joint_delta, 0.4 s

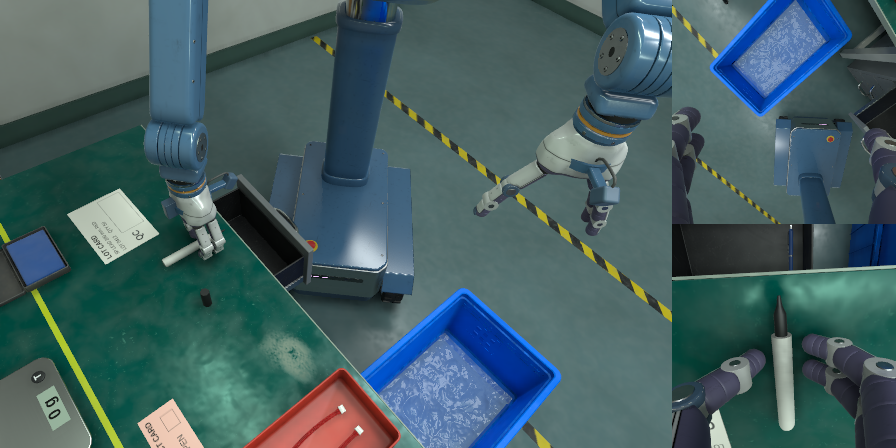R joints 109 7 78 -4 -30 -48, 591 -278 767, 0 0 -100, 71 71 0, 29, tips 0 -24 146, 12 23 147, -12 23 147. L joints 130 0 66 0 -63 90, 659 225 1016, 0 0 -100, 0 -100 0, 126, tips 0 75 145, 12 -74 147, -12 -74 147. Torso joints 730. Camera 1067 -61 1461, -62 3 -78, -7 99 9

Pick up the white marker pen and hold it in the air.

R501500500500500500489t500505500i500495500m500495500 L499500499500499500500
